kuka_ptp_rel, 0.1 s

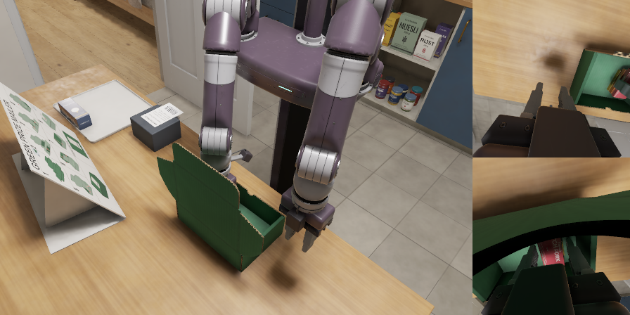R joints -37 58 22 72 0 29 39, 423 87 866, -1 -1 -100, -2 -100 1, 58. L joints 22 36 22 99 -1 22 -21, 418 331 955, 0 0 -100, -1 -100 0, 34. Torso joints 811. Base. Camera 864 532 1617, -55 -48 -68, -68 73 3

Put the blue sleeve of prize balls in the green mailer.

R: PTP_REL {A1 0.99, A2 -4.29, A3 0.63, A4 3.46, A5 0.04, A6 0.23, A7 0.47}
L: PTP_REL {A1 -0.04, A2 -0.01, A3 -0.02, A4 -0.01, A5 -0.03, A6 0.04, A7 0.07}
